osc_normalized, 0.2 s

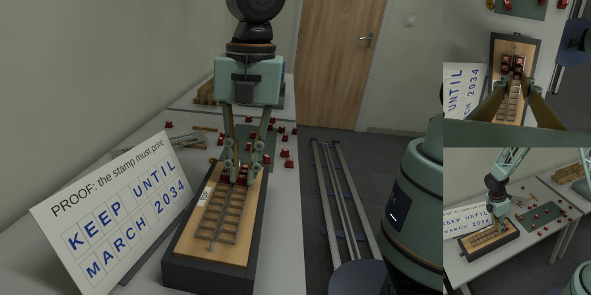R 571 248 104, 0 1 -100, -100 0 0, 24. Base. Camera 511 770 413, 18 -88 -43, -98 -22 3

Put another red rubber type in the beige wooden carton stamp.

[0.000, 0.000, 0.025, 0.000, 0.000, 0.000, 0.72, 0.000, 0.000, 0.000]
